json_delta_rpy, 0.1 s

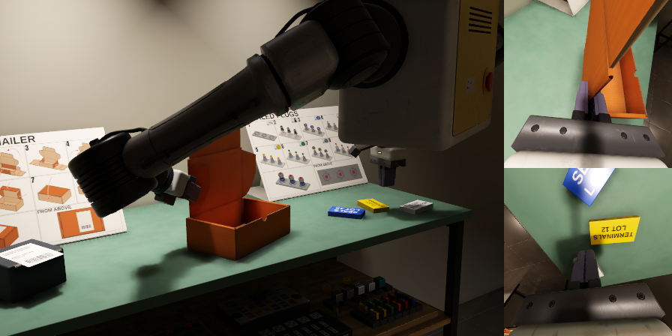R 233 -466 92, 0 0 -100, 85 -52 0, 0. L 517 34 136, -5 -86 -50, -100 6 0, 5. Base. Camera -285 900 442, 57 -79 -21, -81 -58 -2

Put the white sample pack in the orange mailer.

{"right": {"position": {"x": -0.9, "y": -1.3, "z": -0.1}, "rotation": {"roll": 0.0, "pitch": 0.0, "yaw": 0.4}, "grip": 0.43}, "left": {"grip": 0.01}}
